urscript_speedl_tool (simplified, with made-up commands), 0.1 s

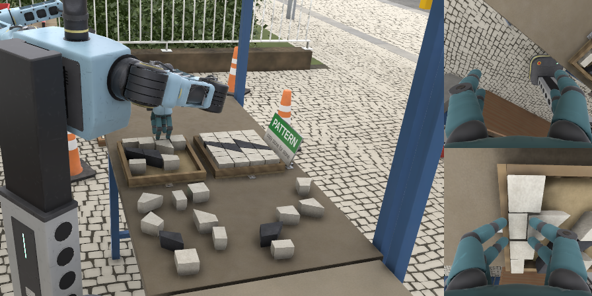R -167 739 1621, 0 100 0, 34 0 -94, 34, tips 19 -25 130, 19 25 131, -19 25 131, -19 -25 131. L -500 557 1769, 0 100 0, 80 0 -60, 112, tips 19 66 131, 19 -66 131, -19 -66 131, -19 66 131. Base. Camera 1646, 3 44 90, 100 -7 0

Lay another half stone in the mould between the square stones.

right: speedl(in_tool([0.119, 0.184, -0.014, -0.02, 0.00, 0.17]), a=5)
right: rq_move(87)
right: set_thumb([0.000, -0.064, 0.000])
right: set_index([0.000, 0.060, -0.001])
right: set_middle([0.000, 0.061, 0.000])
right: set_ring([0.000, -0.061, -0.001])
left: speedl(in_tool([0.000, 0.000, 0.000, 0.00, 0.00, 0.00]), a=5)
left: rq_move(0)
left: set_thumb([0.000, 0.000, 0.000])
left: set_index([0.000, 0.000, 0.000])
left: set_middle([0.000, 0.000, 0.000])
left: set_ring([0.000, 0.000, 0.000])
set_base([0.000, 0.000, 0.00])
